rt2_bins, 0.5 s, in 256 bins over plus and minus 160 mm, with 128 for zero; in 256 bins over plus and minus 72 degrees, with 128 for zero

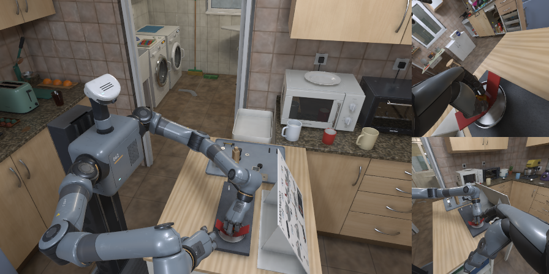R 544 -321 299, -49 42 -76, 66 75 -1, 96, tips 17 -13 122, 29 106 123, 6 107 125, -18 107 121. L 616 -53 58, 0 0 -100, 24 97 0, 15, tips 18 -31 123, 25 -62 124, 6 -62 123, -13 -40 61. Base. Camera 755 -775 1005, -27 78 -56, 95 32 0

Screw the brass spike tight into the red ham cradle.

0 128 128 128 128 128 128 0 128 128 128 128 128 128 128 128 128 128 128 128 129 128 131 128 127 127 255 125 145 136 128 119 131 128 122 132 128 127 125 128 128 128
